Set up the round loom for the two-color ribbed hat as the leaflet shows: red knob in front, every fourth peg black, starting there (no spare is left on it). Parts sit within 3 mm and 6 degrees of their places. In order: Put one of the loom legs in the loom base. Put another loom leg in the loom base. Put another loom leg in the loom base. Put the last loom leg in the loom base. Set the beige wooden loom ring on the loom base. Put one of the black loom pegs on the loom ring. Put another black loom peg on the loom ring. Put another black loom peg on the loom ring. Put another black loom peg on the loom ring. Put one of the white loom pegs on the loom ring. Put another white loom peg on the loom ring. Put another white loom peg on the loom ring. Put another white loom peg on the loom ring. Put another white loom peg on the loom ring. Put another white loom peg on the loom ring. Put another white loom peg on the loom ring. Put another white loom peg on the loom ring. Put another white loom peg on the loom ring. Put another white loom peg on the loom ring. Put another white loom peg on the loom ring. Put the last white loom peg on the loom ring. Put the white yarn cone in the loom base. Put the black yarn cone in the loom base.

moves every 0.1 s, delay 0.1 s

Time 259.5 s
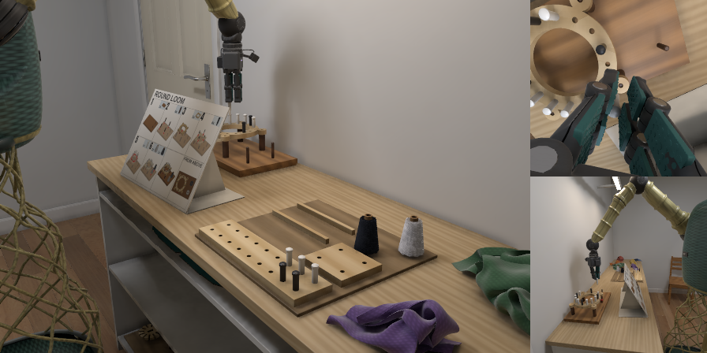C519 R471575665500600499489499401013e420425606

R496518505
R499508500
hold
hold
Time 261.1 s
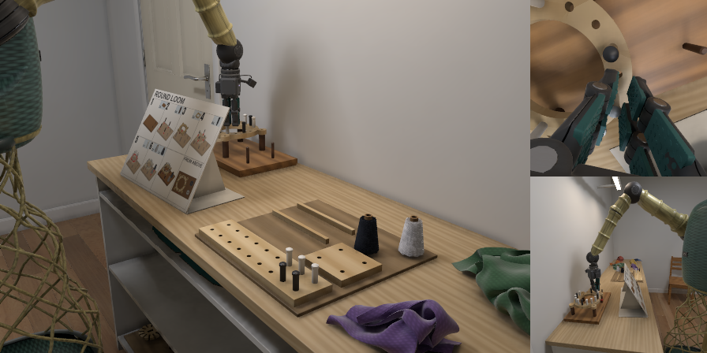C519 R470595668499600500489500401013e424439614

hold
R500500500
hold
hold
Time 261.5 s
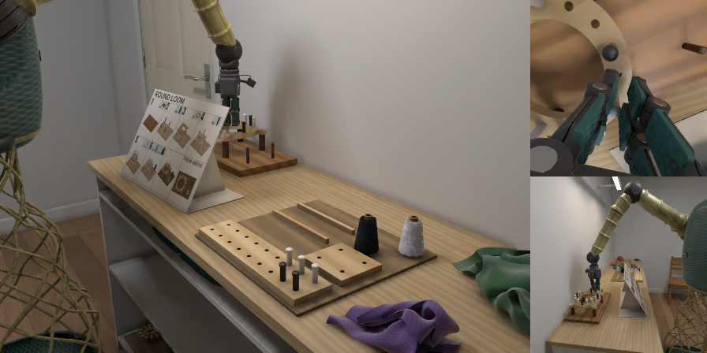C519 R469595667500600500489500401013e424439615

hold
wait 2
R500501500500500500510
R500501500500500500507
hold
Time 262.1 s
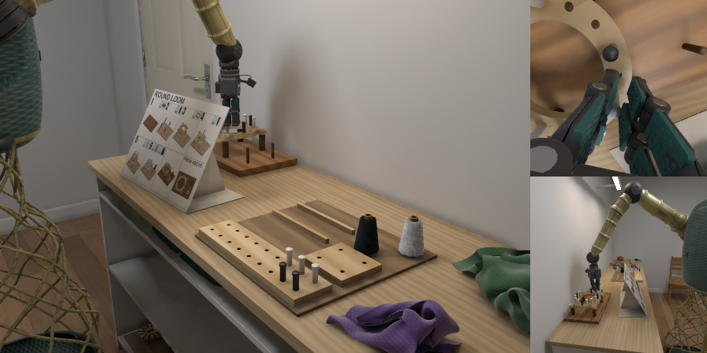C519 R469595667500600500489500401016e424439615

hold
R500495500
R500489500
R500481500
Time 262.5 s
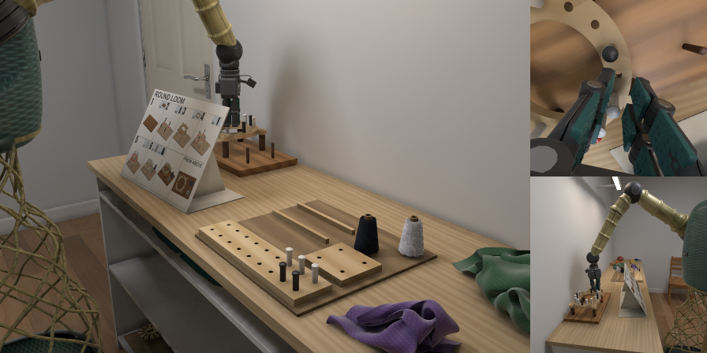C519 R470594667500600500489500401020e424439614

R500473500
R500472500
R499479500
R499488500
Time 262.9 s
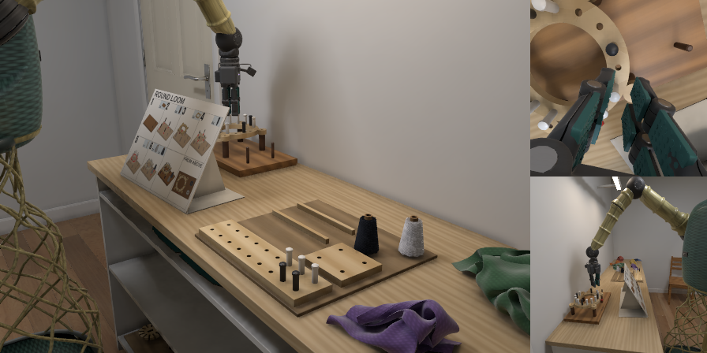C519 R470584667500600500489500401020e421432611

hold
hold
hold
hold
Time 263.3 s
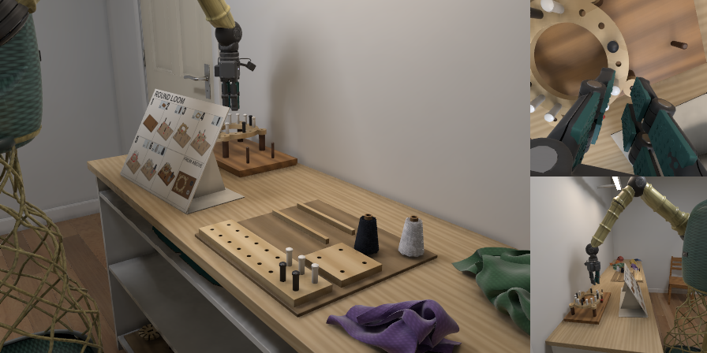C519 R470581667500600500489500401020e420430611

B500500495
B500500481
R501499498 B500500464
B500500450
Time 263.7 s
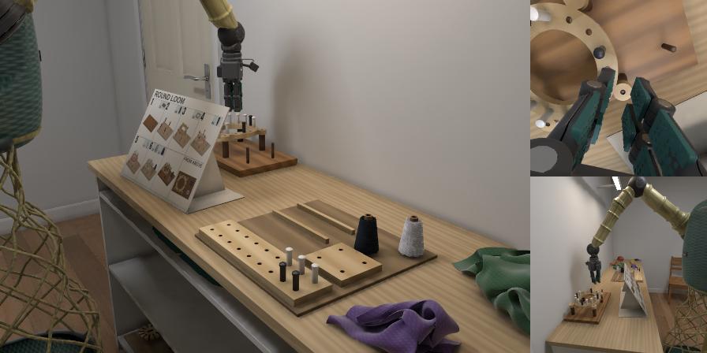C519 R473581661500600499485499401020e421430608

B500500444
R500500499 B500500446
B500500457
B500500473
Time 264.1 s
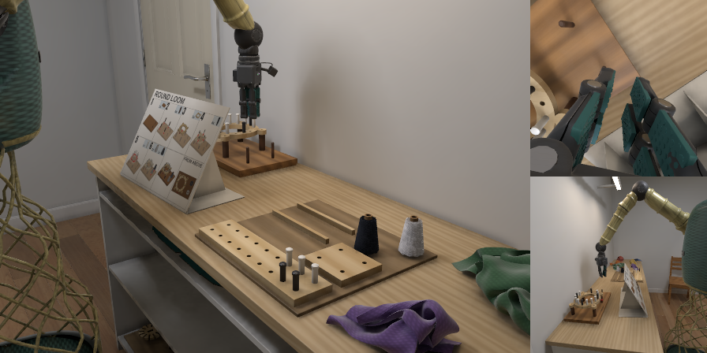C519 R488581632500600500470500405020e427430589

R499500502
R499500503
hold
hold
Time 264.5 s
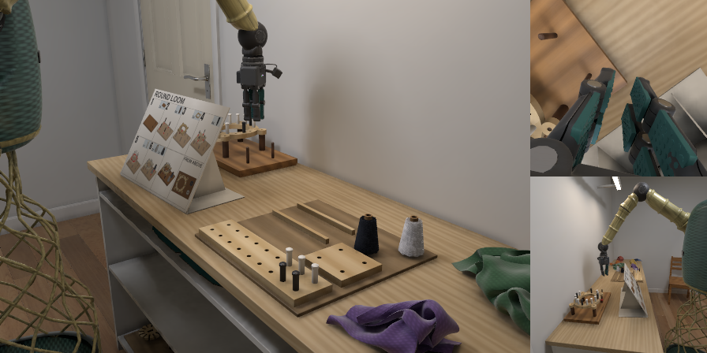C519 R490581628500600500467500406020e428430583

hold
R500488497
R501478492500501500500
R505479475500503500500
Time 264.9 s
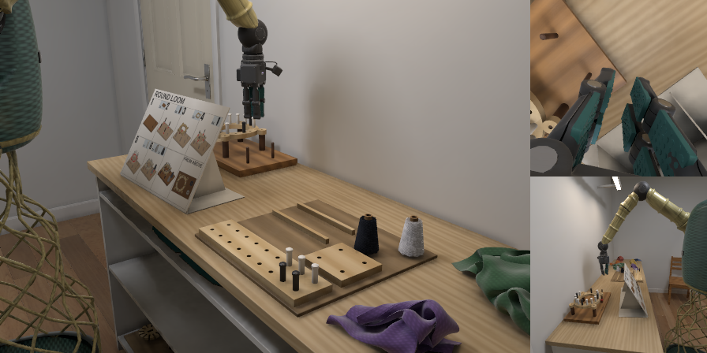C519 R490578627500600500467500406020e428428583

R509489458500504500506
R511500449500505501500
R512507447500506500500
R511509448500506500500
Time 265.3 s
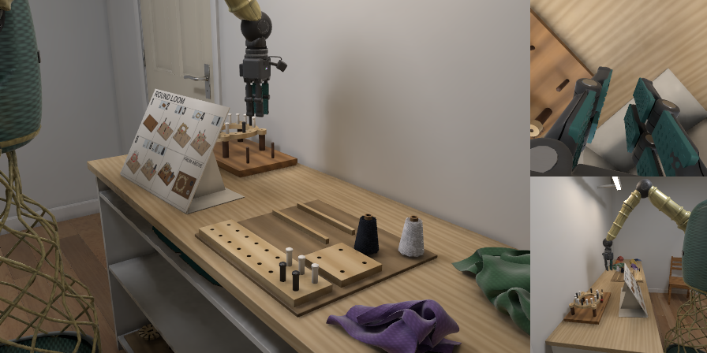C519 R494574608500600500461500408026e429422573

R510508448500505500500
R510509447500505500500
R511510446499506500500
R511510446499506500500
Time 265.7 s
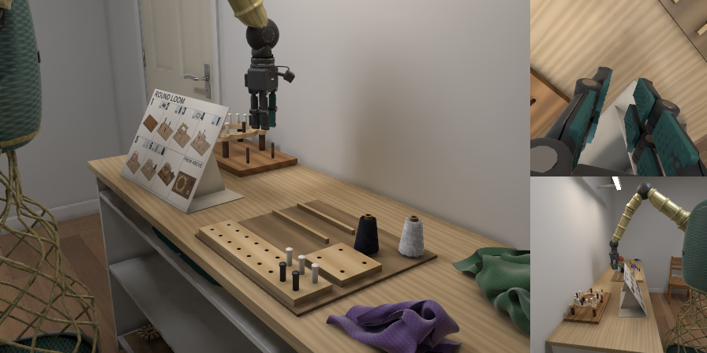C519 R498578585500600501453501412026e436421560

R511509447500506500500
R510508448500506500500
R511509448499505500500e514504468
R511509448499505500500
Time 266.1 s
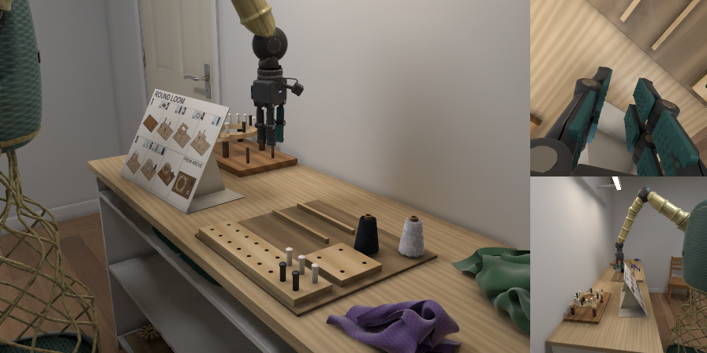C519 R503583562500600501445501416026e442422546

R511509447499506500500
R511509447499506500500
R511509448500505500500
R510509448500505499500
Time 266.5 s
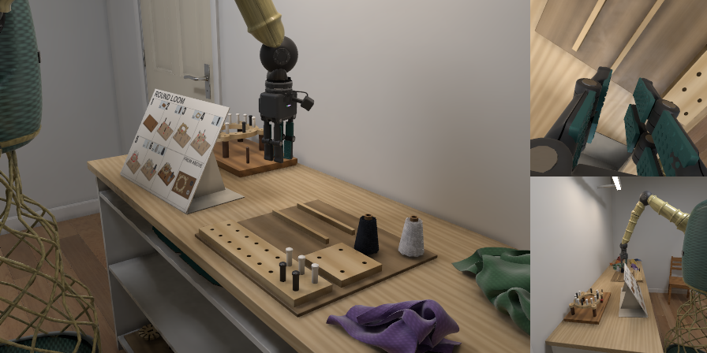C519 R508587539499600500438500421026e448424531

R510509448499506499500
R510509448499506500500
R511509448500505500500
R511509448500505500500
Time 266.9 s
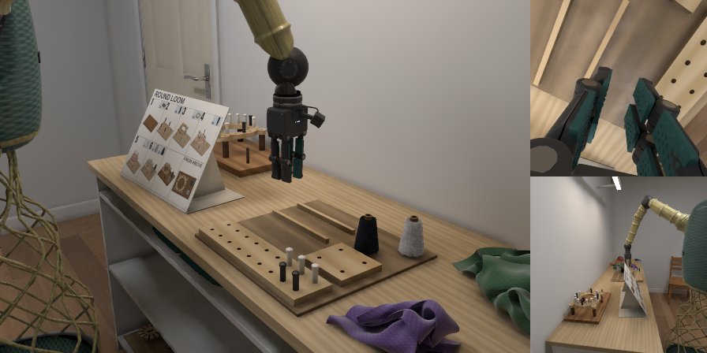C519 R512591515500600500432500427026e452428516

R510509447499506500500
R511508449499506499500
R510508451500505499500
R509507454500505500500e503513467
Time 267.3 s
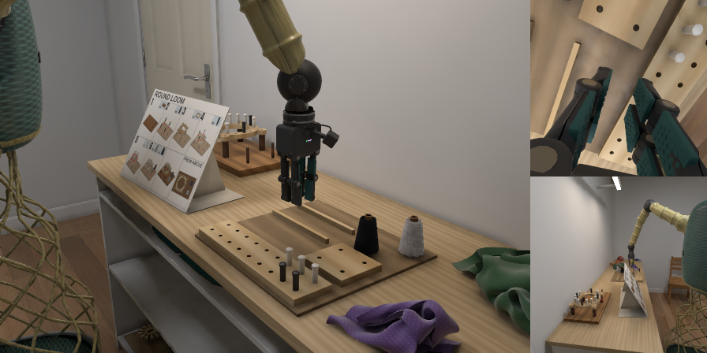C519 R517595492500600501426500433026e455434501

R508508456499505500500e503513471
R508507460499504500500e502512476
R507506462500504500500
R507505466500504499500
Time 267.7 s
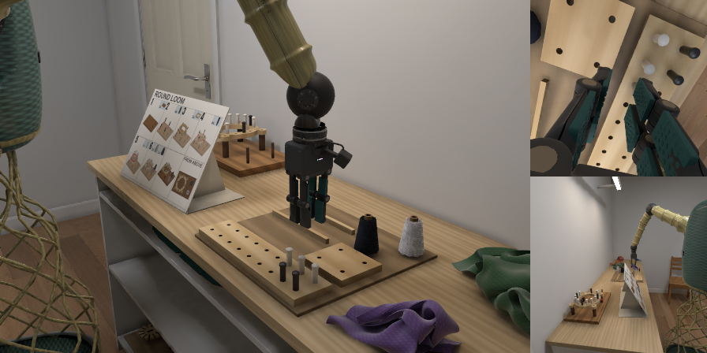C519 R521598473499600501422500438026e456440488

R506505470499503499500
R505506473499503500500
R504508476500503500500
R503509479
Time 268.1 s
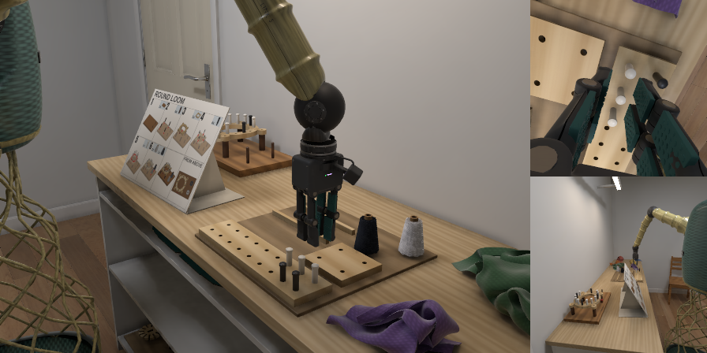C519 R523601460500600500419500442026e456445480

R504509484499501499500
R503510490
R502509494500501500500
R500507497500501500500
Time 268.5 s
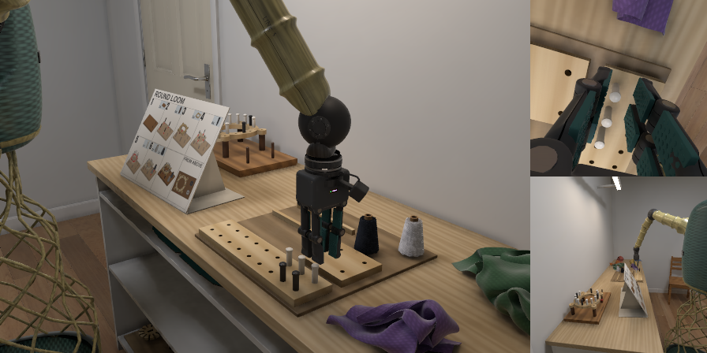C519 R525606453500600500418500443026e457450475

R499505498
R499503499
hold
hold
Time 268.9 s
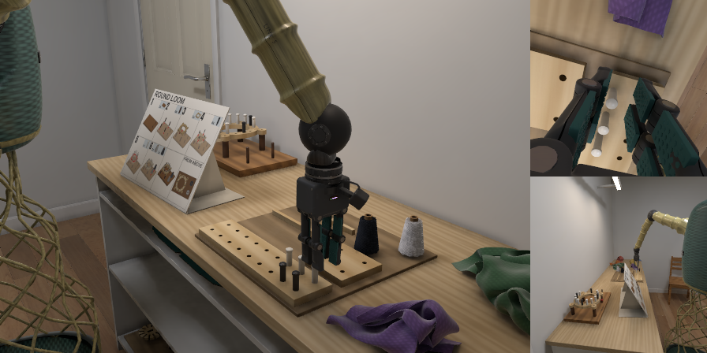C519 R525608452500600500417500444026e458453474

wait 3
R499499501
R498498501
hold
R499499500
hold
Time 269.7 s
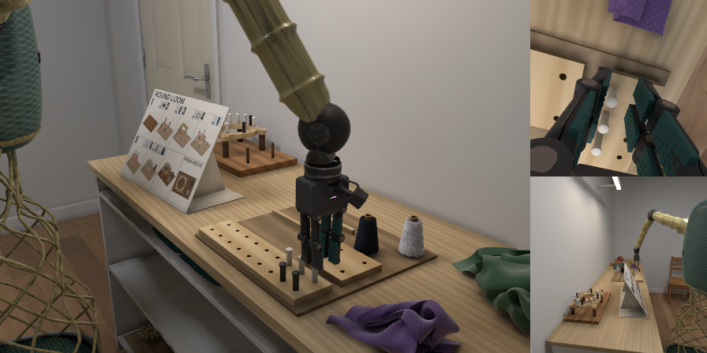C519 R524608453500600500417500444026e458452474

R500501500
R500505501
R499510502
R500512503
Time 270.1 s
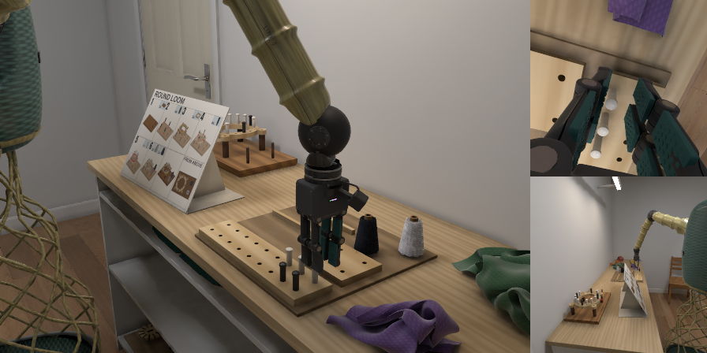C519 R524610453500600500417500444026e458453474

R500510503
R499505502
R499501501
hold
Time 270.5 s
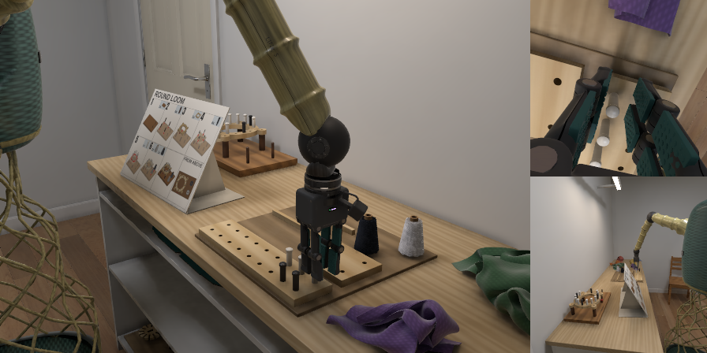C519 R524614453500600500417500444026e460456474

R499499501500500500481
hold
hold
hold
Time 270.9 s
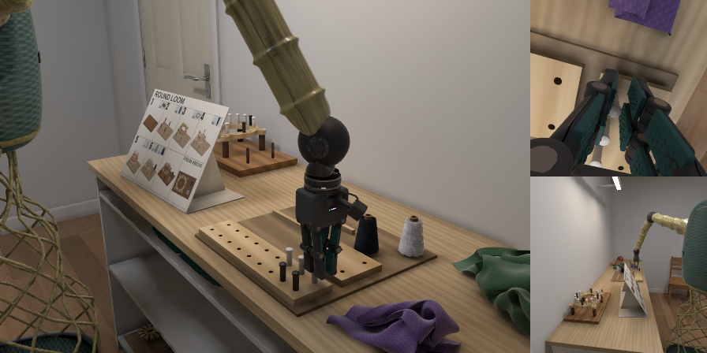C519 R524614453500600500417500444014e460456474

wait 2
R500496500
R500490500
R499481501
R499474501
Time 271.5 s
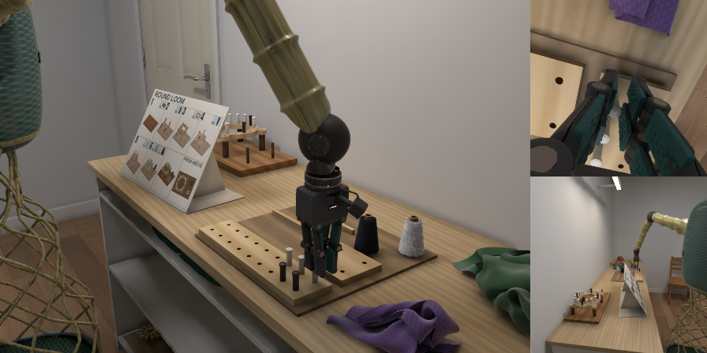C519 R525612453500600500417500444013e459455474

R500464502
R499454503
R497449511
R494452522500501501500
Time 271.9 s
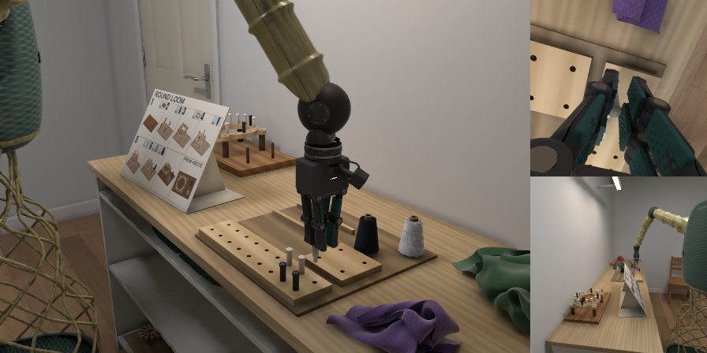C519 R524597454501600500417501444013e454443476

R491462533500502501500
R489475544500503501500e490473529
R487486551500503500500e493479533
R486492552500503500500e496483536
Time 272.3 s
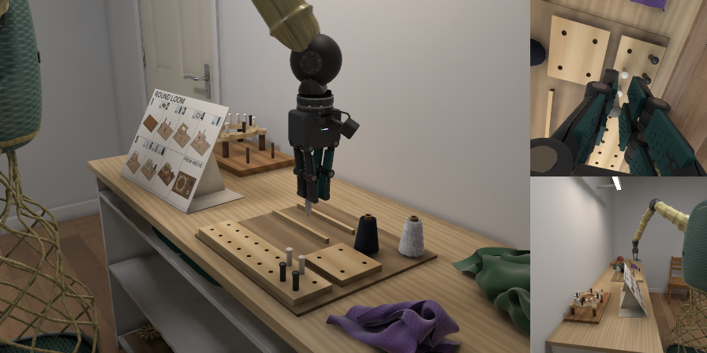C519 R521580467500600500416500446013e448429486

R486494553500503501500e496486536
R487494554500502501500
R487495554500502500500
R487494554501503500500
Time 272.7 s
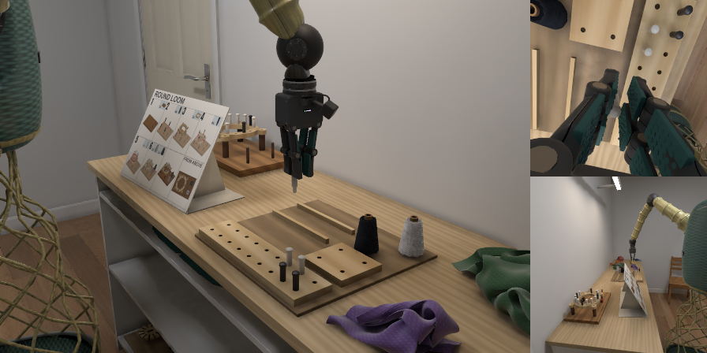C519 R515578490500600500414500450013e447422503

R486495553501503500500
R486495553500503500500
R486495553500503500500
R487494554
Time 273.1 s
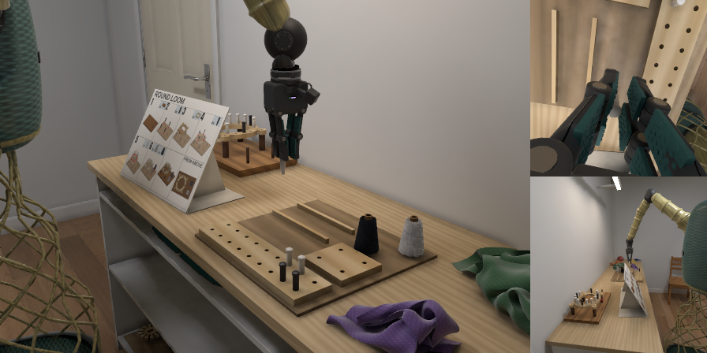C519 R510576513501600500411500454013e444418521

R487494552501502501500
R486495552501503501500
R486496553500503500500
R487495553500503500500
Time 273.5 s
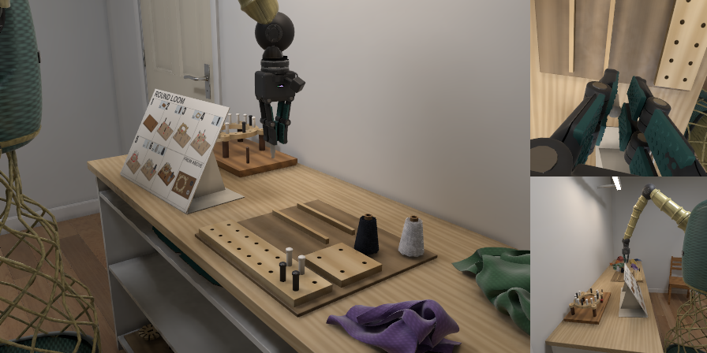C519 R504573537500600500410500457013e439415538

R487494553501503500500e485497532
R486494553501503500500e485497531
R486495552500503500500e483499533
R487495553500503500500e482501535
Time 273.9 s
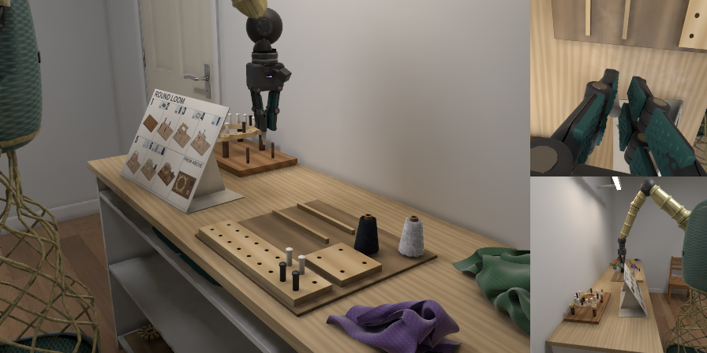C519 R498571560500600500408500462013e432414554

R487495553501502500500e481502534
R487495553501502500500e480502534
R486495552501503500500e480504533
R486495552500503500500e481504529
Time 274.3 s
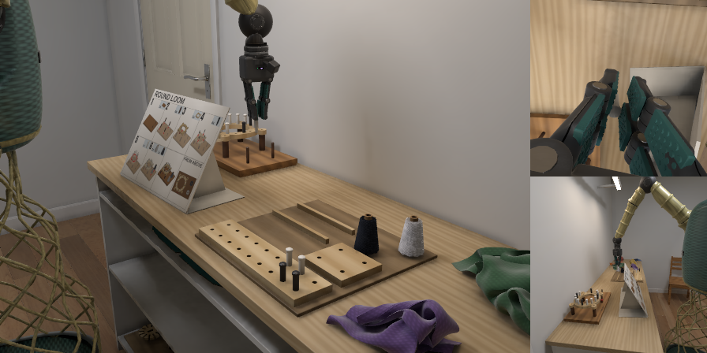C519 R493569584500600500406500465013e423415571

R486495553500503501500e487502518
R487495553501503501500e494501508
R487495552501503500500e499501502
R487495552e502502500
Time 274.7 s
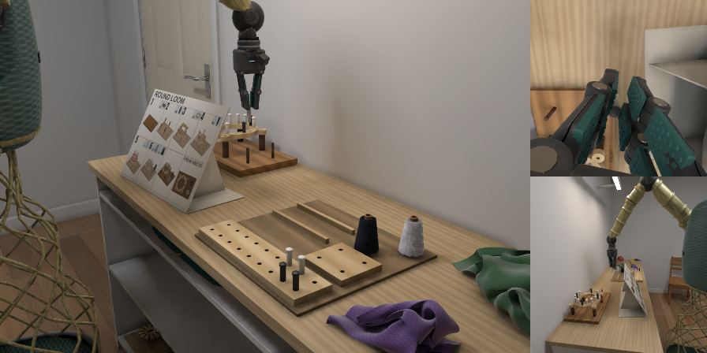C519 R487567607500600500405500470013e417416580

R487495552501502500500e504504501
R487495553501503500500e505506502
R486495553501503500500e507508502
R486496552500503500500e508510505
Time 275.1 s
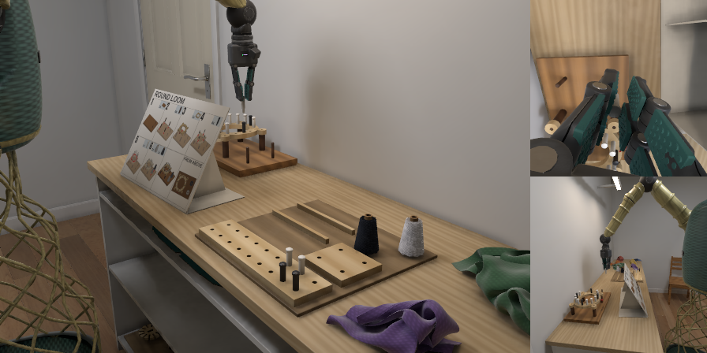C519 R482565630500600500404500473013e417418582

R487499552500503500500e508514510
R488506551501503500500e511520511
R489518545501503500500e515526512
R491532536e519532513
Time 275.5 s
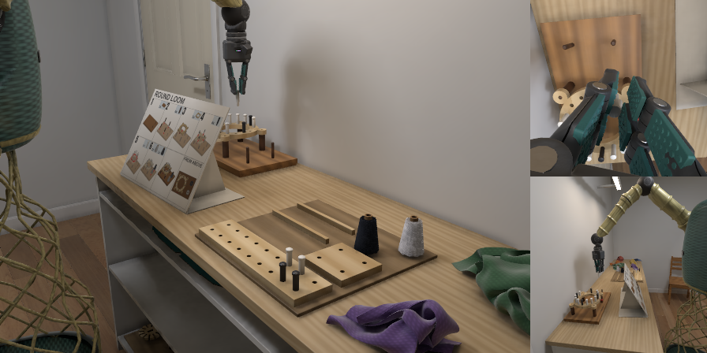C519 R476565653500600499402500478013e421424586

R494536523e516530513
R497531510e509522510
R498519502
R499508499
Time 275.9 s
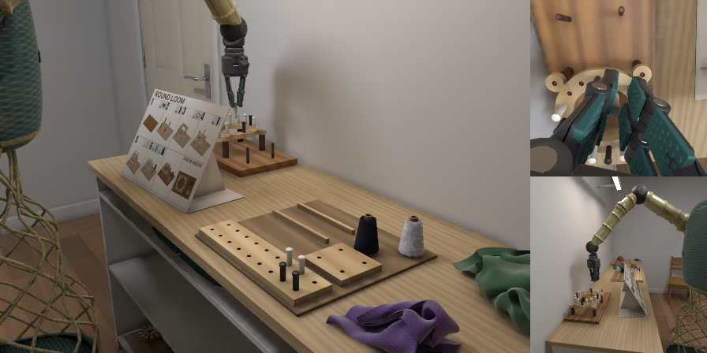C519 R474579664500600500402500479013e427437592

R500501499
hold
hold
hold
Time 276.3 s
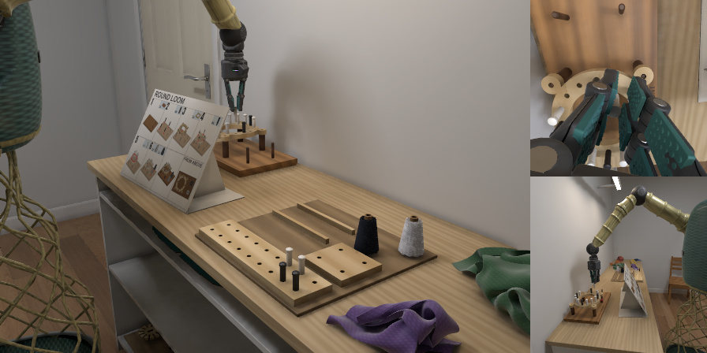C519 R473581664500600500402500479013e427438592

R500500500500501500500
R501500499
hold
R501500499
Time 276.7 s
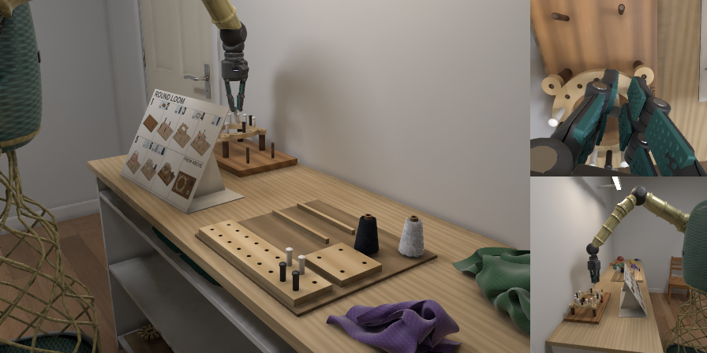C519 R474581664500600500402500480013e427438593

hold
hold
R498510501
R497521502
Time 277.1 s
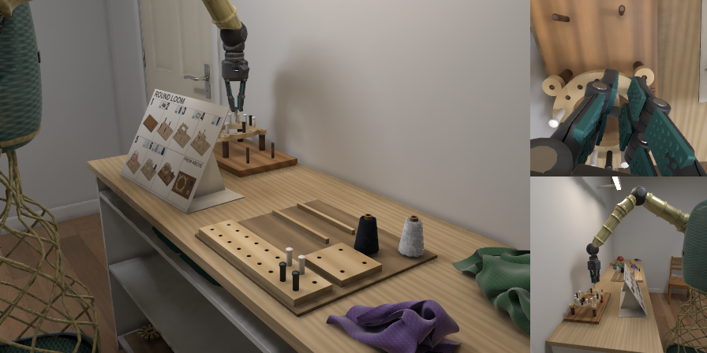C519 R474581664500600500402500480013e428438592

R498524502
R500520501
R500514500e507510500
R499510499e509508496
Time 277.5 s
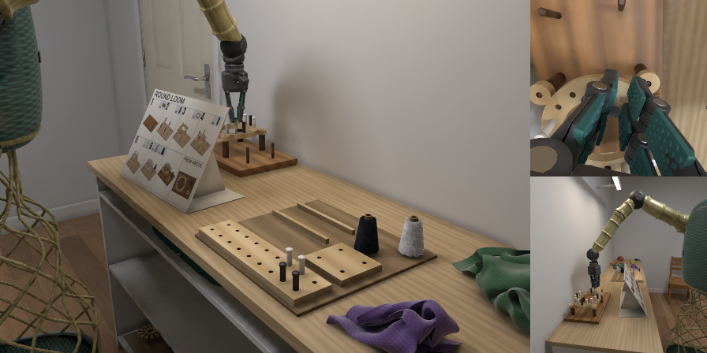C519 R473591664500600500402500480013e429444596

R499509499e509507496
R500508500e507507497
R500505500
hold
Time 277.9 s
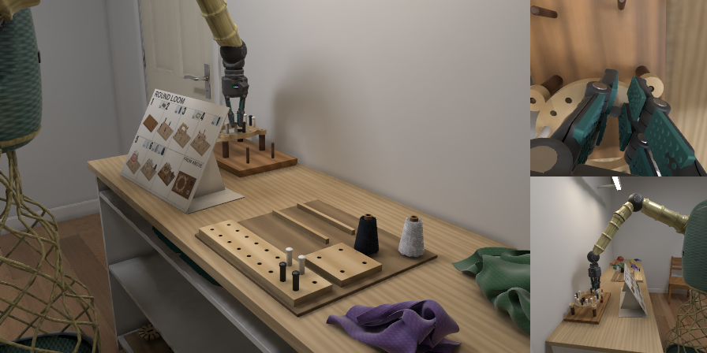C519 R473595664500600500402500480013e432447594

hold
R499501500500500500510
R499501500500500500504
R500499500
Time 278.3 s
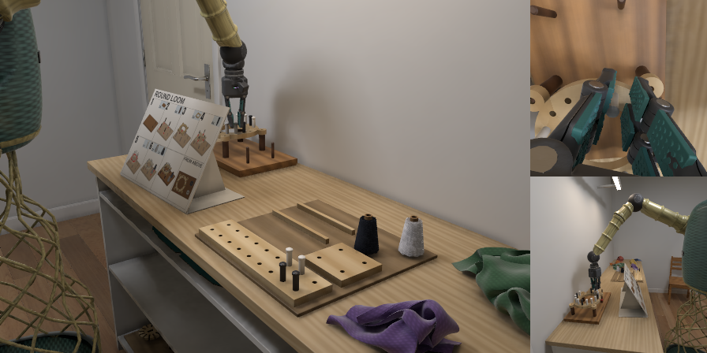C519 R473595664500600501402500480022e433448594

R500489500
R500478500
R499464500
R500453500e493471485
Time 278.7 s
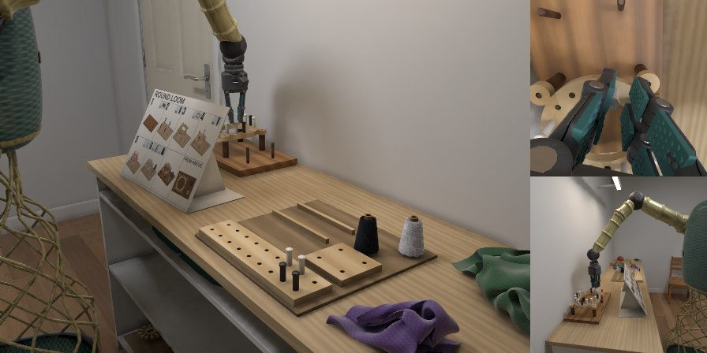C519 R473589664500600500402500480017e431444593

R500448499
R501448496
R503452486500499501500
R506459474499498501509e499471469
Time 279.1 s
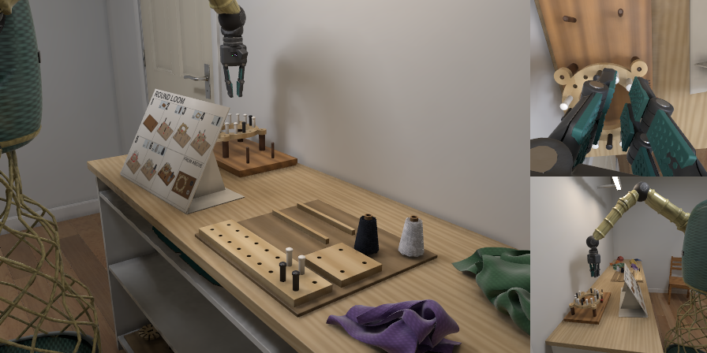C519 R473566663501600501402501480017e427431586

R510476460499497501500e506477465
R512493451500497501500e510483465
R513504449500498500500e512488466
R513508449500497500500
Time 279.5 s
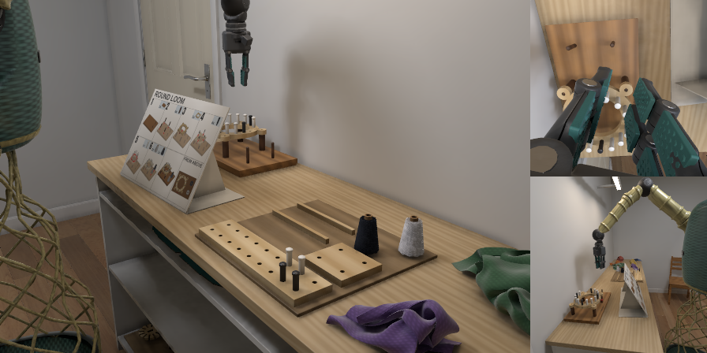C519 R477558645500600501403500476026e428420572

R512509449499497500500
R512508448499498500500e511494469
R511509448500497500500e513496466
R512509448500497500500e512497466
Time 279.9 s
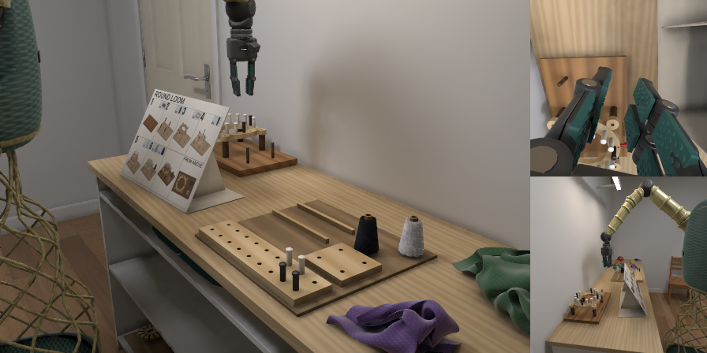C519 R483562622500600501404501472026e433416558

R512509448499497500500e510498468
R512508449499497500500e510499468
R512508450499497500500e510499467
R511508450499497500500
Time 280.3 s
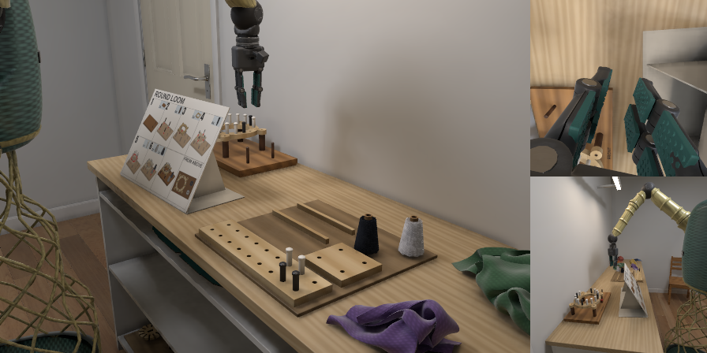C519 R488566599500600501405500467026e438415542

R512509449500497500500
R512509449500498500500
R511509449499498500500e508504464
R512509449499497500500
